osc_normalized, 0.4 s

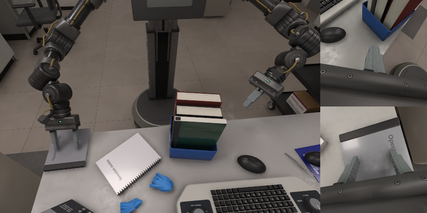R 655 -472 29, 62 -2 -79, -3 -100 0, 66. L 620 236 155, 35 -66 -67, -89 -46 0, 0. Camera 1016 -153 666, -63 8 -77, 12 99 1

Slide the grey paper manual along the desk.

[-0.122, 0.004, -0.028, 0.000, 0.000, 0.000, -0.21, 0.000, 0.000, 0.000, 0.000, 0.000, 0.000, 1.00]
